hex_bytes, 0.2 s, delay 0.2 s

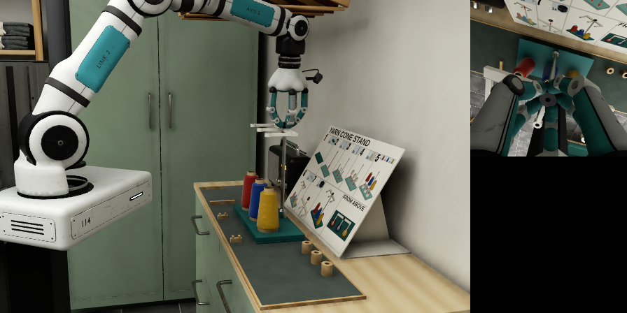R 140 162 1258, -2 99 10, -45 8 -89, 19, tips 0 -18 146, 14 -10 146, 14 9 146, -7 16 145, -18 -2 145. Base. Camera 463, 0 20 98, 100 -1 0

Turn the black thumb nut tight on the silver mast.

8008017E5800800800F7480075C8648A56FD89293784889B7EC91E8936D788E89C800800800
